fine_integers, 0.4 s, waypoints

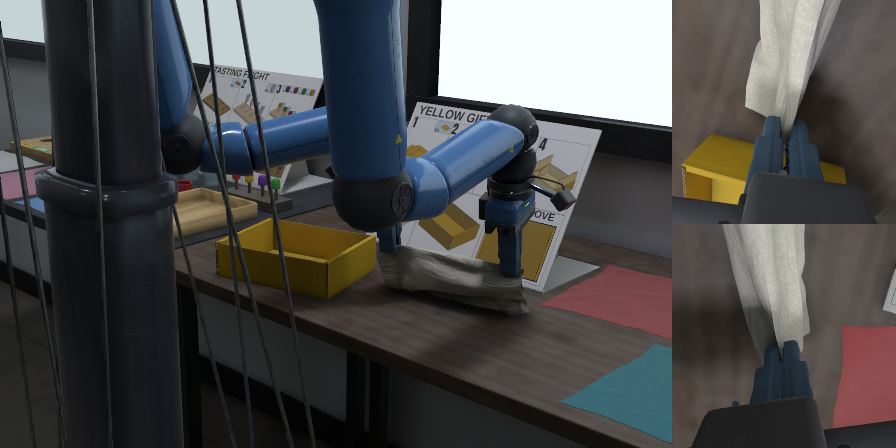R 468 -201 90, 16 4 -99, 96 23 17, 2. L 418 2 91, 17 4 -99, -96 -22 -17, 8. Base. Camera -687 -894 553, 70 65 -29, 68 -73 1
46771,-20082,9028,18765,23774,1982,198,41848,207,9111,-23532,18682,-1642,777,0,0,0

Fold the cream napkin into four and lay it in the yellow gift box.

42878,-21026,5401,18103,23024,3627,0,37979,-668,5505,-22629,17945,-2913,421,6,-11,0
